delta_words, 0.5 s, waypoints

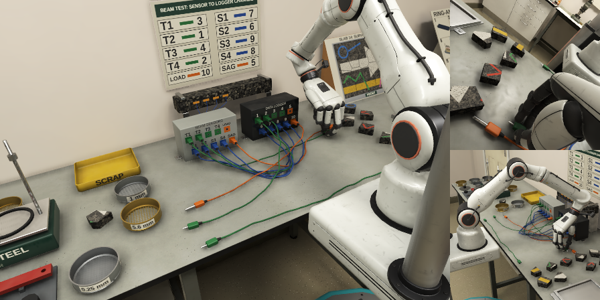R 341 518 1027, 3 100 2, 48 1 -88, 9, tips 21 51 177, 33 81 178, 9 81 177, -14 57 91, -30 56 82. Base. Camera 539, -4 49 87, 100 9 0

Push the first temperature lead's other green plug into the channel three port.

R up 14 near 2 tipaway 0 close 9t504530488i498486495m499487494r500501492l500502493 B500500500
